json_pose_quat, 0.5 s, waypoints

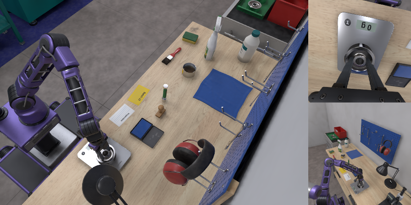R 58 -462 59, 1 -14 -99, 100 9 0, 38. Camera -181 -866 1174, 46 28 -84, 57 -82 3
{"arm": {"position": [0.058, -0.462, 0.059], "rotation": [0.052, 0.674, 0.736, -0.047], "gripper": 0.038}}

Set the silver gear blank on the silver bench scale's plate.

{"arm": {"position": [0.058, -0.461, 0.058], "rotation": [0.053, 0.674, 0.736, -0.048], "gripper": 0.028}}
